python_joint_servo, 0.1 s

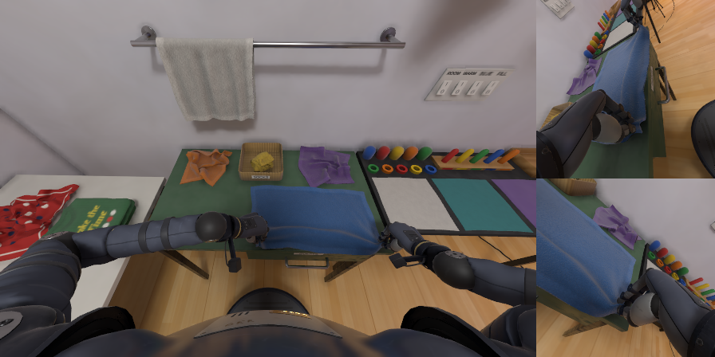R joints 67 97 -123 130 -13 -35 98, 329 -389 853, 9 -1 -100, 100 -2 9, 0, tips 14 35 124, 22 50 126, 5 48 126, -13 47 122, -28 49 109. L joints 39 44 -80 127 32 -52 21, 337 32 852, 2 -3 -100, -45 89 -3, 0, tips 19 -38 126, 23 -54 127, 5 -51 127, -13 -47 122, -28 -49 109. Torso joints 753. Base. Head 0 52. Camera 125 0 1457, 62 0 -79, 0 -100 0
right.servo_j([1.176, 1.695, -2.139, 2.262, -0.228, -0.609, 1.708])
right.gripper.move(0.000)
right.move_thumb(0.014, 0.035, 0.124)
right.move_index(0.022, 0.050, 0.126)
right.move_middle(0.005, 0.048, 0.126)
right.move_ring(-0.013, 0.047, 0.122)
right.move_little(-0.028, 0.049, 0.109)
left.servo_j([0.682, 0.769, -1.403, 2.212, 0.563, -0.915, 0.366])
left.gripper.move(0.000)
left.move_thumb(0.019, -0.038, 0.126)
left.move_index(0.023, -0.054, 0.127)
left.move_middle(0.005, -0.051, 0.127)
left.move_ring(-0.013, -0.047, 0.122)
left.move_little(-0.028, -0.049, 0.109)
torso.move(0.753)
base.move(0.000, 0.000, 0.000)
head.move(-0.001, 0.907)

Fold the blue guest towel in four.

right.servo_j([1.090, 1.734, -2.012, 2.291, -0.153, -0.589, 1.644])
right.move_thumb(0.019, 0.070, 0.107)
right.move_index(0.018, 0.028, 0.115)
right.move_middle(0.005, 0.036, 0.120)
right.move_ring(-0.013, 0.048, 0.122)
left.servo_j([0.720, 0.791, -1.401, 2.249, 0.602, -0.934, 0.374])
left.move_thumb(0.020, -0.077, 0.105)
left.move_index(0.018, -0.030, 0.115)
left.move_middle(0.004, -0.039, 0.120)
torso.move(0.752)
head.move(0.001, 0.907)
